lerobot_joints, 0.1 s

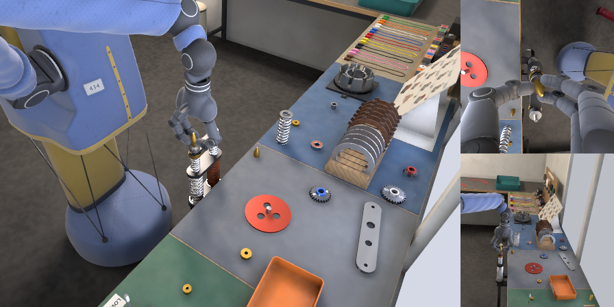R joints 142 27 -122 113 -69 44 -9, 640 -112 165, -9 0 -100, -100 2 9, 6, tips 0 -16 159, 15 14 162, -15 11 159. Torso joints 459. Base. Camera 1088 -664 782, -38 63 -68, 84 54 3
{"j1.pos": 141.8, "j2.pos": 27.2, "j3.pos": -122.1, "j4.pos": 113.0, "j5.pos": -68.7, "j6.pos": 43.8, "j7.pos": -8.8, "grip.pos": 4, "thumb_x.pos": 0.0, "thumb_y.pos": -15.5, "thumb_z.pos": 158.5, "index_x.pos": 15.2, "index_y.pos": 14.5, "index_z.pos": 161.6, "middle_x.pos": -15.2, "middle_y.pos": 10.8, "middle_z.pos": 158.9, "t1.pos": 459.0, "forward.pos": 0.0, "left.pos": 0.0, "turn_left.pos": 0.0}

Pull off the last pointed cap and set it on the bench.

{"j1.pos": 142.2, "j2.pos": 27.1, "j3.pos": -122.1, "j4.pos": 112.7, "j5.pos": -69.0, "j6.pos": 44.3, "j7.pos": -9.2, "grip.pos": 0, "thumb_x.pos": 0.0, "thumb_y.pos": 2.7, "thumb_z.pos": 146.0, "index_x.pos": 15.2, "index_y.pos": -4.1, "index_z.pos": 149.7, "middle_x.pos": -15.2, "middle_y.pos": -1.0, "middle_z.pos": 152.5, "t1.pos": 459.1, "forward.pos": 0.0, "left.pos": 0.0, "turn_left.pos": 0.0}
